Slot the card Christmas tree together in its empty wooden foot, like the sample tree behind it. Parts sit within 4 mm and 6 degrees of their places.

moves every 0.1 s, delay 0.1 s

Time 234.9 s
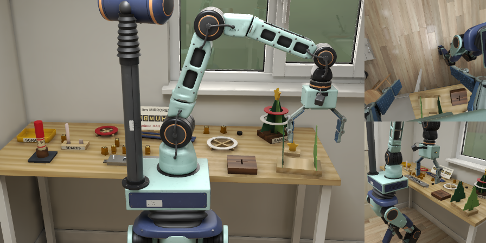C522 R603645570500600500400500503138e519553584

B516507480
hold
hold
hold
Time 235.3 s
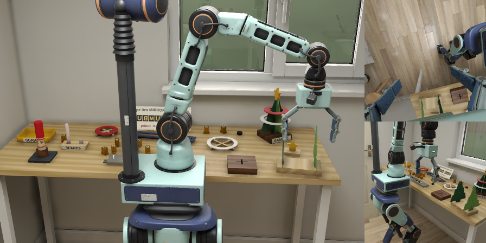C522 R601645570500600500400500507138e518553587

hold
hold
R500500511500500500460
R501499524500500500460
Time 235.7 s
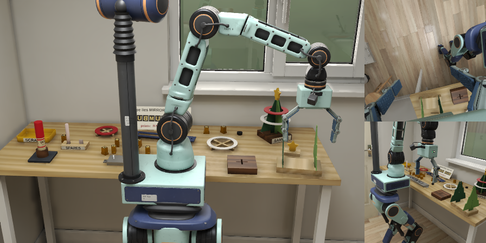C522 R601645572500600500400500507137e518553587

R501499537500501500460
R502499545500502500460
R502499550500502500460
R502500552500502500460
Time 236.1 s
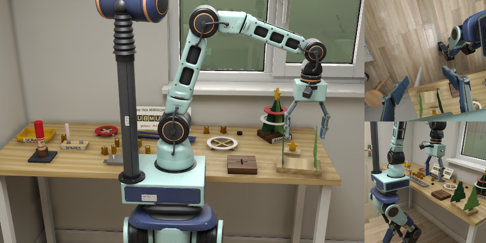C522 R602644591500600500400500509088e517553591

R502501551500502500460
R502501550501502500460
R501501551501503500473
R501502551
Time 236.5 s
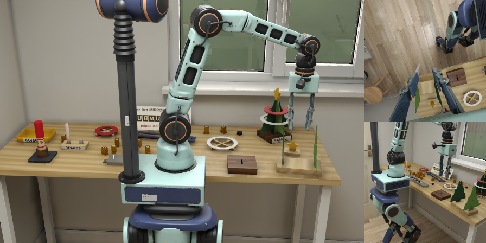C522 R603645613500600500401500513032e519554595

R502503551500502500500
R502504552501503500500
R502505551501503500500
R502506549e517508512
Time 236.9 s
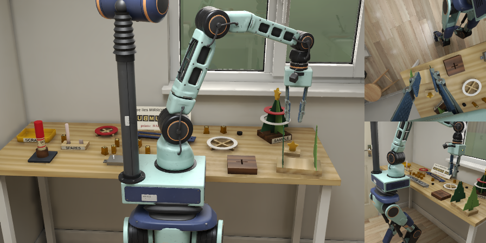C522 R603646636500600500401500517032e525556602

R502509549500502499500
R502512547501503499500
R501515540
R501517528
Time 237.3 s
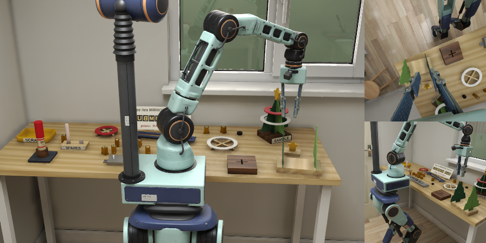C522 R604651656500600500402500520032e533561609

R500515515
R499512506
R500508502
R500505500
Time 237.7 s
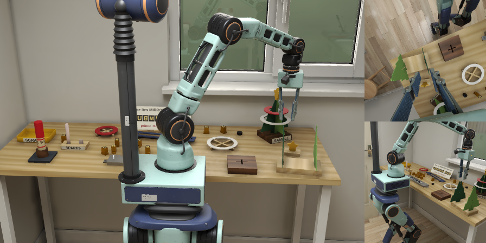C522 R604657660501600500402501520032e535563611

R500502499
hold
R501500500
hold
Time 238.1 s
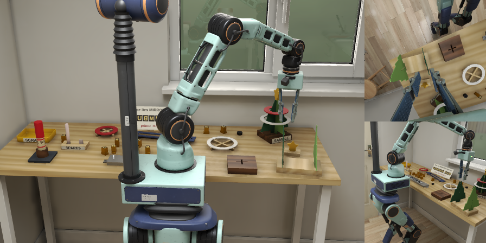C522 R604658660501600501402501520031e535563611

hold
hold
R499506500500501501500
R499513500
R500519500
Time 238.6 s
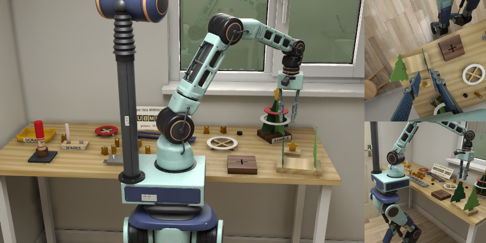C522 R604659660500600501402500520032e536563611

R499520500
R499519500
R500516500
R500512499
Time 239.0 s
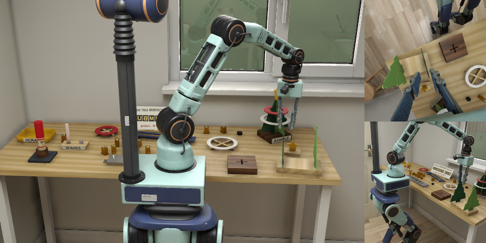C522 R604668660500600501402500520032e538565613

R500507500
R500503500
hold
hold
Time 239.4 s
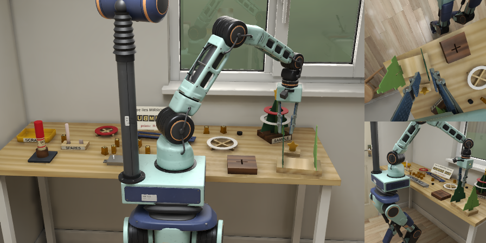C522 R604671660500600500402500520032e539565613

R500500500500500500468
hold
hold
hold
hold
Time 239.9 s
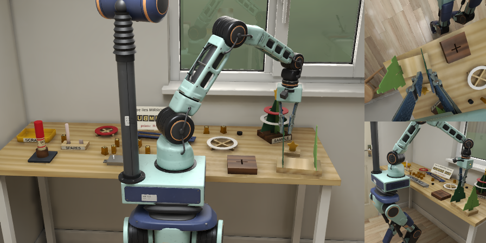C522 R604671660500600500402500520006e539565613

hold
hold
hold
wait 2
R500491500
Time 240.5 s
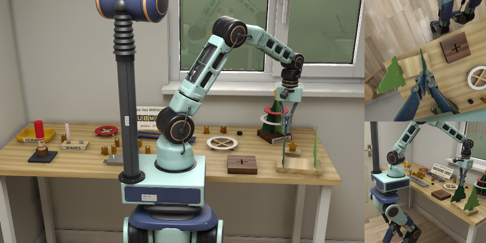C522 R604671660500600500402500520002e539565613

R500481500
R499472500500502500500
R497469500500505500500
R493470500500510500500
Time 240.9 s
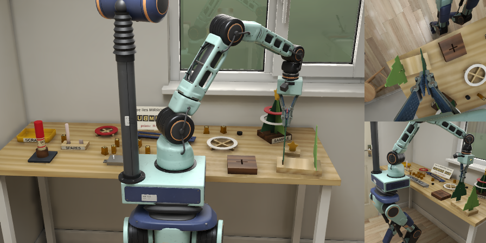C522 R603660660500600501403500524002e535563612

R489474501499515500500
R487478501499518500500
R485481500500519500500
R482484500500518501500
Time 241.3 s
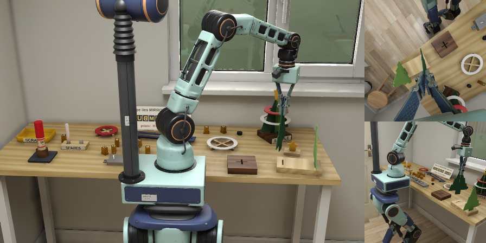C522 R598649660501600500412500548002e528559611

R480486500500518501500
R480489500500518500500
R478490500500519500500
R477492501500518500500
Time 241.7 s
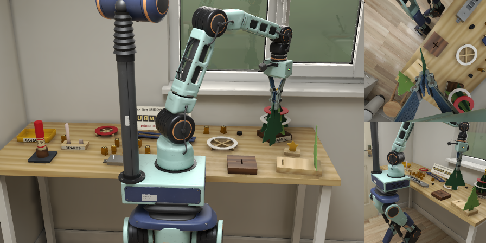C522 R588644660500600501429500571002e520555608

R477495501500518501500
R475498500500519501500
R475500500500519500500
R476502500500518500500
